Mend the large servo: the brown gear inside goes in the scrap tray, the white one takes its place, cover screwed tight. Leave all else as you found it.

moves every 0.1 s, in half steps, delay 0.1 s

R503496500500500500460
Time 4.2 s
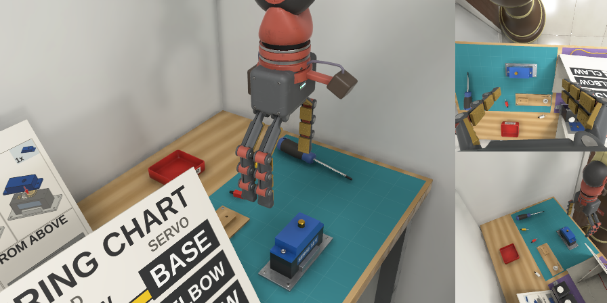C534 R515601386500600501445500416132e580454358

R505500512500512500460
R508508530500530500460
R510516552500552500500
R515522569500570500500
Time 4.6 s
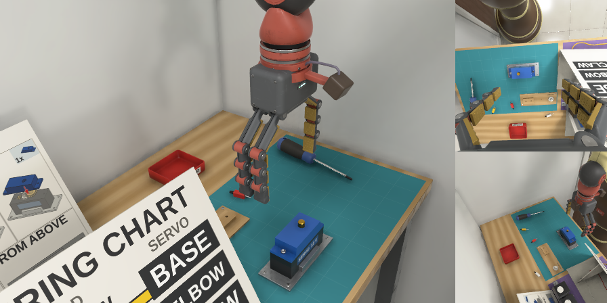C534 R516602390500600500433500426132e580454359

R517526581500582500460
R518526588503590500460
R519528589503592500460
R518530588502592499460
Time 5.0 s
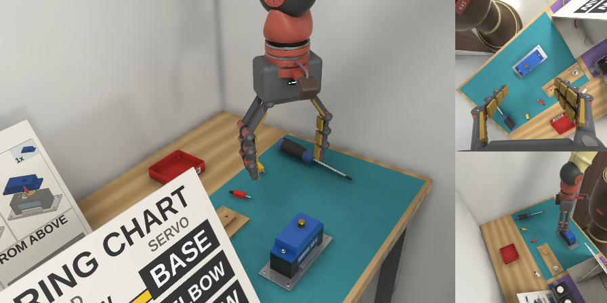C534 R519609408500600500402500481102e576459369

R518530588502592499460
R519530589503594500466
R519528589503594500500
R519528589503592500500
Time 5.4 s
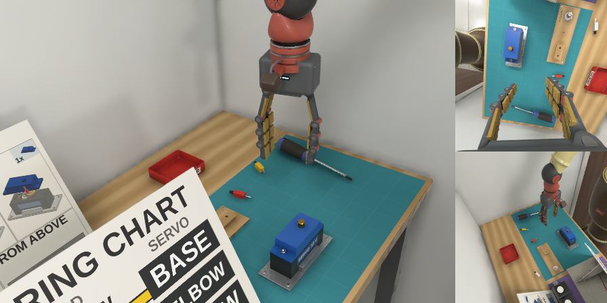C534 R523616428500600499413501549065e574466381

R517528591503592500500
R517530591502594499500
R516530589502594499500
R516528589504594499500
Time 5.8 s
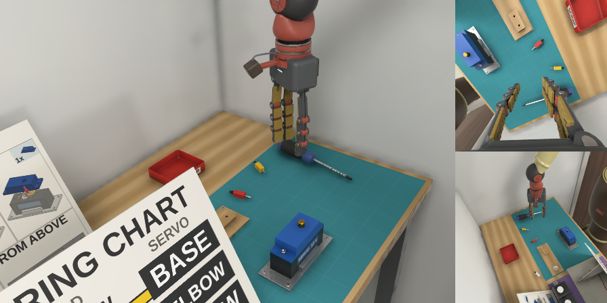C534 R526623448500600498466502594054e573474394

R516526586504590499500
R515526579503584500500
R513524570503576500500
R511518562503566500500
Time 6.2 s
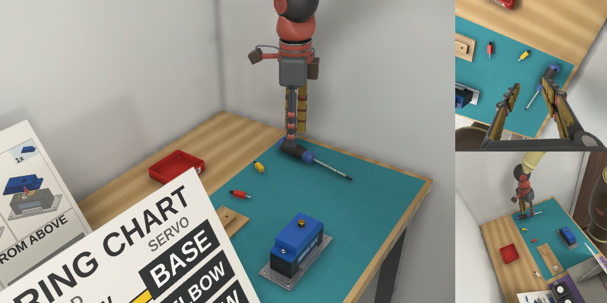C534 R529629466500600499531501595054e573483406

R509514550503554500500
R507510539503544500500
R504506523503528500500
R502500509
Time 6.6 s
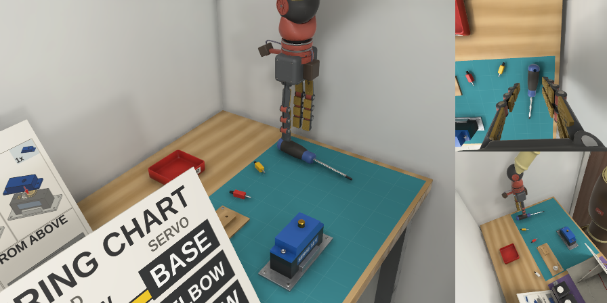C534 R531633477500600499564501577054e574490413

R502496499502502499500
hold
hold
hold
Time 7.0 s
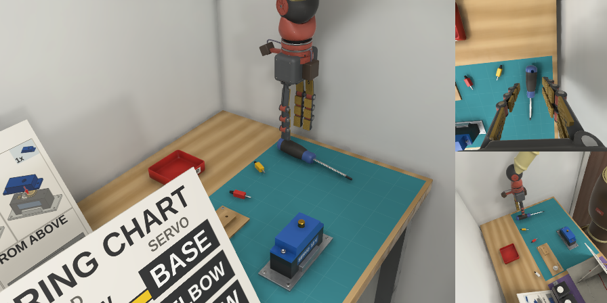C534 R531633477500600500566500575054e573491414

hold
hold
R502492496
R500492494
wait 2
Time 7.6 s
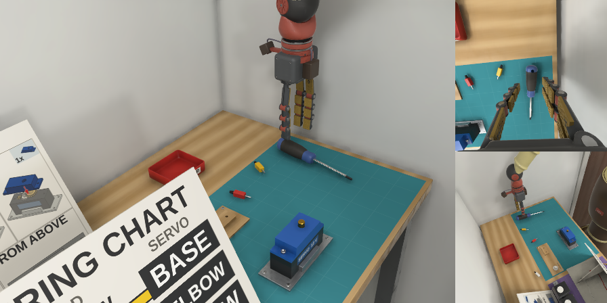C534 R531633477500600500566500575054e574490414

hold
hold
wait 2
R502516499
R502536499
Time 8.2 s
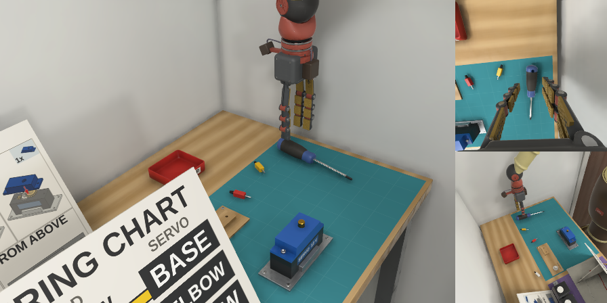C534 R531633477500600500566500575054e573490414

R502548499
R500548500501500502500
R502542499
R502532496
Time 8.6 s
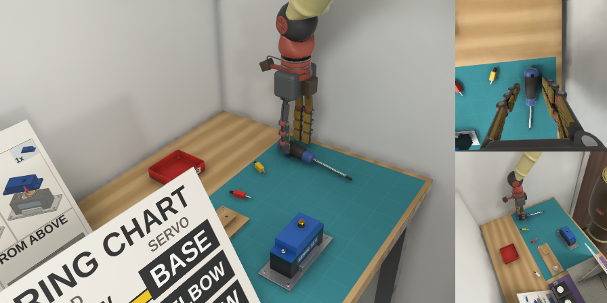C534 R531644477500600500566500575054e572497417

R500514497
hold
R500496497
R502496496500500500460
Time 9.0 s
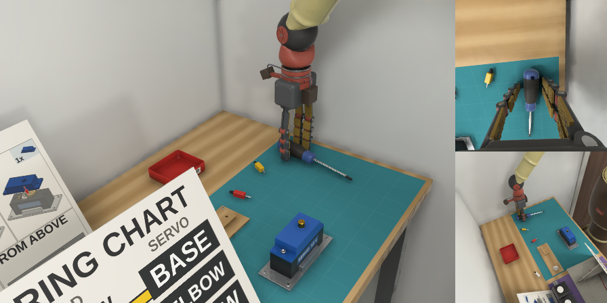C534 R531647477500600500566500575054e571500418

R500496497500500500460
R502496499500500500460
hold
hold
R500496497502500499460
